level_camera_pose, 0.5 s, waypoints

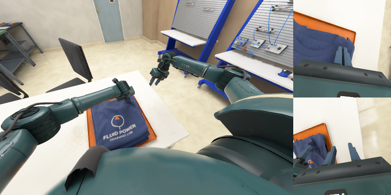R 49 430 547, -35 93 10, 87 28 41, 38. L -141 481 467, -14 83 54, 89 -14 44, 4. Base. Camera 581, 0 72 69, 100 0 0
R512607387465593510587528541038 L465620367486583554589486544004 B500500500

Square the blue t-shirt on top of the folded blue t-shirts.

L462611350488571570586473542001
